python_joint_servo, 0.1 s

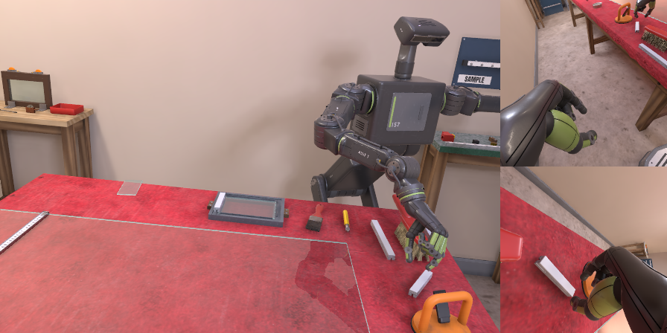R joints 78 40 -78 57 69 -45 -25, 707 -341 66, 26 -37 -89, 81 59 -1, 17, tips 15 24 124, 15 69 125, 6 44 75, -10 40 66, -21 39 60. L joints 76 83 -72 115 106 -54 16, 419 273 150, -16 -40 -90, -94 35 1, 18, tips 15 -24 125, 15 -70 125, 6 -43 75, -10 -40 66, -21 -39 60. Torso joints 351. Base. Camera 1416 -984 593, -90 27 -35, 26 96 7
right.servo_j([1.358, 0.700, -1.357, 0.995, 1.211, -0.788, -0.436])
right.gripper.move(0.017)
right.move_thumb(0.015, 0.024, 0.124)
right.move_index(0.015, 0.069, 0.125)
right.move_middle(0.006, 0.044, 0.075)
right.move_ring(-0.010, 0.040, 0.066)
right.move_little(-0.021, 0.039, 0.060)
left.servo_j([1.326, 1.454, -1.254, 2.013, 1.846, -0.941, 0.276])
left.gripper.move(0.018)
left.move_thumb(0.015, -0.024, 0.125)
left.move_index(0.015, -0.070, 0.125)
left.move_middle(0.006, -0.043, 0.075)
left.move_ring(-0.010, -0.040, 0.066)
left.move_little(-0.021, -0.039, 0.060)
torso.move(0.351)
base.move(0.000, 0.000, 0.000)

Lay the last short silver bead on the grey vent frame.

right.servo_j([1.357, 0.699, -1.356, 0.993, 1.213, -0.787, -0.439])
right.move_middle(0.006, 0.043, 0.074)
right.move_little(-0.022, 0.039, 0.059)
left.servo_j([1.327, 1.452, -1.255, 2.013, 1.844, -0.942, 0.277])
left.move_index(0.015, -0.070, 0.126)
left.move_middle(0.006, -0.043, 0.074)
left.move_ring(-0.009, -0.040, 0.066)
base.move(0.000, 0.001, 0.000)
